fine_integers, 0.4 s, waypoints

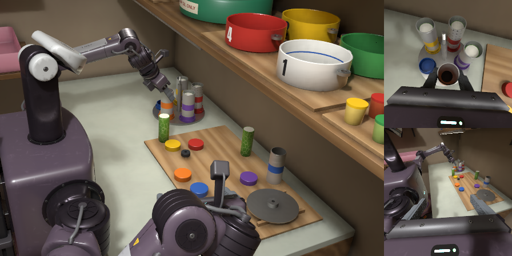R 255 -320 327, 21 91 -36, 98 -22 0, 110. L 559 515 102, 56 11 -82, 18 -98 -1, 46. Base. Camera -40 -868 827, 40 77 -50, 90 -43 5
25497,-32037,32696,-16667,-13340,-11442,11000,55941,51501,10218,-29278,-2661,-9188,4633,0,0,0

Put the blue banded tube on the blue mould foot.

25434,-32047,32712,-16662,-13340,-11457,11000,55929,51495,10123,-29330,-2687,-9200,5634,-12,-3,0
